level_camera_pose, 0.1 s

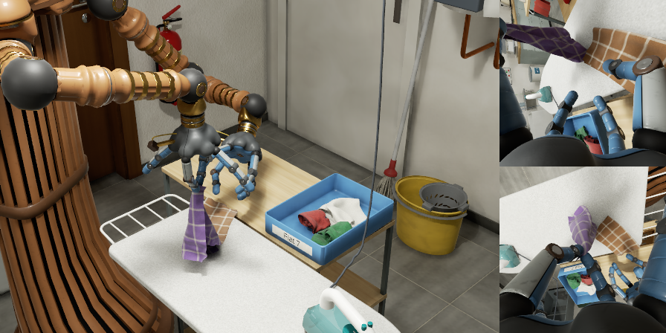R -157 977 1534, 0 100 0, 33 0 94, 0, tips 0 -11 179, 146 0 157, 0 6 175, -146 0 157. L -76 1125 1739, -24 57 -78, -78 36 50, 67, tips 0 60 179, 139 0 161, 0 -27 179, -45 0 179. Base. Camera 2124, -1 52 86, 100 2 0
R461744634500600500533500594000t500500500i500500500m500500500r500500500 L481781685476557422422536550067t500500500i500500500m500500500r500500500 B500500500

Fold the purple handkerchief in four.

Rt500510494m499493496 Li501500499
